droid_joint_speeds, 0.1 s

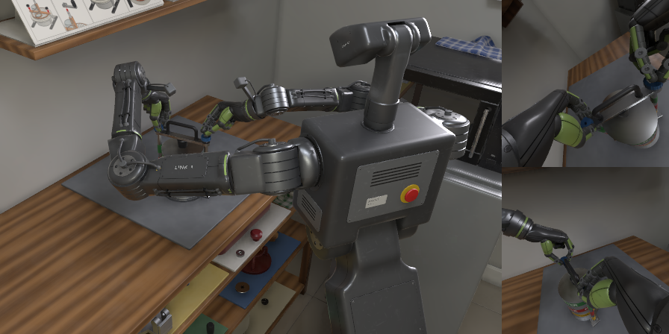R joints 80 -1 -80 100 33 -71 121, 433 243 234, 2 72 -70, 100 -2 1, 0, tips 16 41 124, 24 50 125, 6 47 122, -10 42 61, -21 41 55. L joints 62 59 -39 85 88 -81 -23, 535 354 215, 0 -1 -100, -75 66 0, 12, tips 22 -33 123, 25 -58 124, 6 -63 125, -10 -42 56, -22 -42 51. Torso joints 441. Base. Camera -716 611 933, 76 -33 -56, -37 -93 5

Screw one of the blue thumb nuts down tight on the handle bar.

[0.00, 0.00, 0.00, -0.01, 0.00, 0.01, 0.00, 1.00, 0.000, 0.000, 0.000, 0.000, 0.000, 0.000, 0.000, 0.000, 0.000, 0.000, 0.000, 0.000, 0.000, 0.000, 0.000, 0.09, -0.13, 0.01, -0.30, 0.21, -0.23, -0.63, 0.99, 0.000, 0.000, 0.000, 0.000, 0.000, 0.000, 0.000, 0.000, 0.000, 0.000, 0.000, 0.000, 0.000, 0.000, 0.000, 0.000, 0.000, 0.000, 0.00]
